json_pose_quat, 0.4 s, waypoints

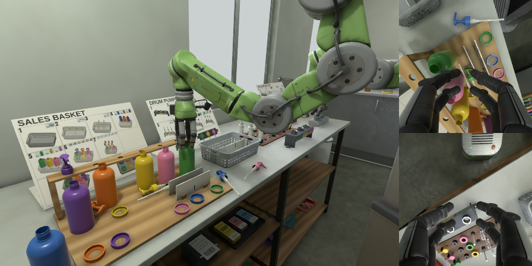R 527 -192 1039, 0 0 -100, 0 100 0, 41, tips 18 -29 147, 18 28 147, -18 28 147, -18 -28 147. L 344 453 1012, 1 -1 -100, -100 -4 -1, 16, tips 19 16 147, 18 -16 147, -18 -17 147, -18 16 147. Base. Camera -348 569 1276, 92 -22 -31, -23 -97 0
{"right": {"position": [0.527, -0.192, 1.039], "rotation": [0.001, 0.000, -1.000, 0.000], "gripper": 0.041, "thumb": [0.018, -0.029, 0.147], "index": [0.018, 0.028, 0.147], "middle": [-0.018, 0.028, 0.147], "ring": [-0.018, -0.028, 0.147]}, "left": {"position": [0.344, 0.453, 1.012], "rotation": [0.002, -0.721, 0.692, -0.005], "gripper": 0.016, "thumb": [0.019, 0.016, 0.147], "index": [0.018, -0.016, 0.147], "middle": [-0.018, -0.017, 0.147], "ring": [-0.018, 0.016, 0.147]}, "base": [0.000, 0.000, 0.000]}

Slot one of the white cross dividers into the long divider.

{"right": {"rotation": [0.001, 0.000, -1.000, 0.001]}, "left": {"position": [0.287, 0.434, 0.927], "rotation": [-0.001, -0.866, 0.500, 0.000], "thumb": [0.019, 0.017, 0.146], "index": [0.018, -0.017, 0.146], "ring": [-0.018, 0.017, 0.147]}}
